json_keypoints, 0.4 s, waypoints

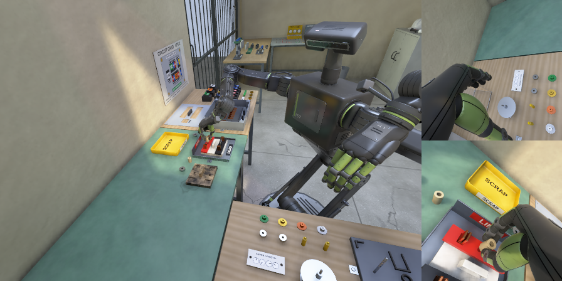R 485 -273 924, 3 -1 -100, 80 -61 3, 12, tips 15 31 124, 24 56 126, 6 60 125, -10 43 56, -22 42 51. L 337 372 1172, 0 0 -100, -100 0 0, 96, tips 15 12 123, 21 -106 124, 4 -106 125, -13 -107 122, -28 -104 102. Base. Camera 739 587 1537, -25 -78 -58, -93 36 -8
{"right": {"points": [481.1, -271.5, 1044.4, 472.5, -263.2, 923.9, 497.7, -282.4, 925.0], "thumb": [14.9, 31.5, 124.0], "index": [23.6, 56.5, 126.0], "middle": [6.5, 59.9, 124.6], "ring": [-9.9, 43.2, 55.5], "little": [-22.0, 42.0, 51.0]}, "left": {"points": [337.0, 372.1, 1291.5, 278.8, 372.0, 1171.7, 394.8, 372.0, 1171.4], "thumb": [15.1, 12.0, 123.1], "index": [21.1, -105.7, 124.2], "middle": [4.0, -106.2, 125.3], "ring": [-12.5, -106.9, 121.5], "little": [-28.1, -104.4, 102.2]}, "base": [0.0, 0.0, 0.000]}

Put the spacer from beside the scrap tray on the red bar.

{"right": {"points": [480.9, -271.5, 1035.3, 477.0, -266.6, 915.0, 493.2, -278.9, 915.7], "thumb": [17.5, 40.5, 121.3], "index": [21.9, 48.5, 123.2], "middle": [6.4, 58.6, 124.2], "ring": [-10.0, 43.4, 55.1], "little": [-21.6, 42.0, 51.1]}, "left": {"points": [337.1, 371.9, 1291.6, 278.8, 371.8, 1171.7, 394.8, 371.8, 1171.5]}}
